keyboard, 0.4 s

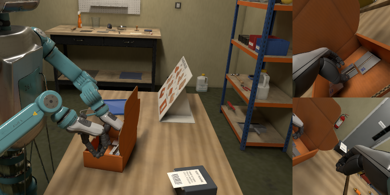R -142 496 730, 14 99 1, 99 -14 4, 0, tips 14 42 124, 22 52 125, 4 51 125. L -109 608 970, 0 100 -1, -98 1 19, 34, tips 15 -22 125, 21 -71 126, 4 -72 125. Base. Camera 657, 1 38 93, 100 -4 0

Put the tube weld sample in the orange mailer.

L> a9 r52 w38 q1 x1
